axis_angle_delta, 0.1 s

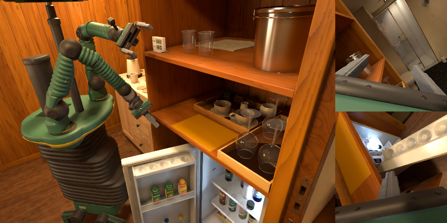R 510 -26 958, 61 -3 -79, -75 -32 -57, 0. L 522 -158 1429, 72 -69 -4, -48 -46 -75, 110. Camera 791 -959 1539, -20 87 -46, 98 19 -6

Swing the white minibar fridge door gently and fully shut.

right position: 0.3 1.8 0.1; rotation: -0.85 -0.52 0.00 5.4; gripper: 0.0
left position: 0.0 0.1 0.0; rotation: -0.45 -0.45 -0.77 0.1
